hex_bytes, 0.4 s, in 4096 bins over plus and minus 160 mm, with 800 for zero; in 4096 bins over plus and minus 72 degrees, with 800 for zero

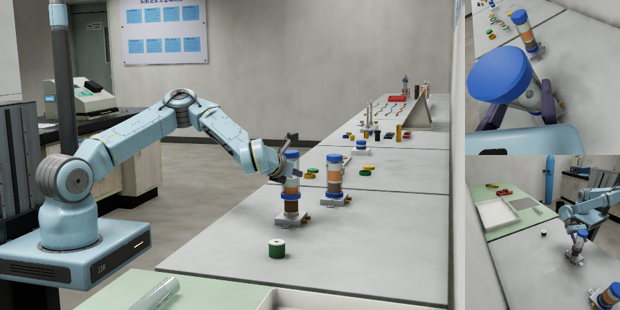R 174 348 1540, 66 39 65, 70 2 -72, 50. Camera 498, -1 18 98, 100 3 0

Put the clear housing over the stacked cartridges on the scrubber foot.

62680C8BC800800800615
